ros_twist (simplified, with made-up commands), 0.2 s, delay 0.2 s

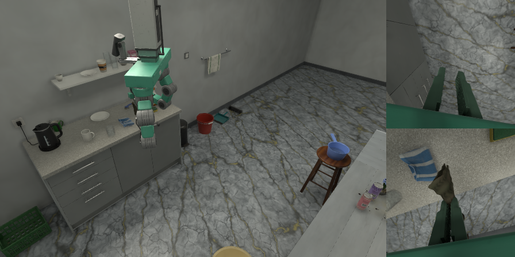R 318 -361 233, 0 0 -100, -71 -70 0, 5. L 54 61 139, 0 0 -100, -46 89 0, 22. Base. Camera -513 1618 1411, 10 -81 -58, -99 -12 -1

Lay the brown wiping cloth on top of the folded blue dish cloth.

right_twist: {linear: {x: 0.000, y: 0.000, z: 0.000}, angular: {x: 0.00, y: 0.00, z: 0.00}}
right_gripper: {position: 0.000}
left_twist: {linear: {x: 0.000, y: 0.000, z: 0.000}, angular: {x: 0.00, y: 0.00, z: 0.00}}
left_gripper: {position: 0.022}
cmd_vel: {linear: {x: 0.021, y: 0.060}, angular: {z: 0.10}}
